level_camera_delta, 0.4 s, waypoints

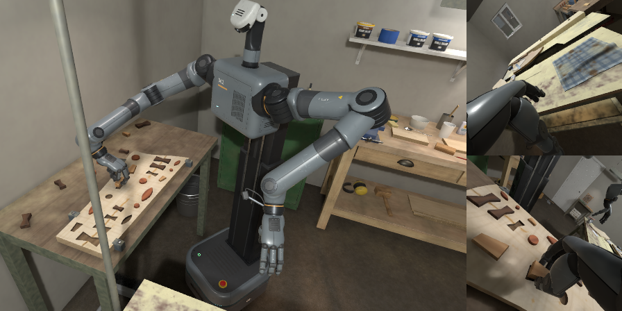R -412 826 1009, 0 100 1, 98 0 -20, 22, tips 17 28 123, 25 66 125, 6 66 124, -14 42 57. L 174 740 595, 0 100 0, -4 0 100, 96, tips 17 13 122, 29 -106 123, 6 -107 125, -18 -107 121. Base. Camera 1725, 6 54 84, 99 -11 0

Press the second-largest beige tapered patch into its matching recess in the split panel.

R500503500500498500485t501512497i500494498m500495498r500500500 L500500500 B500500500
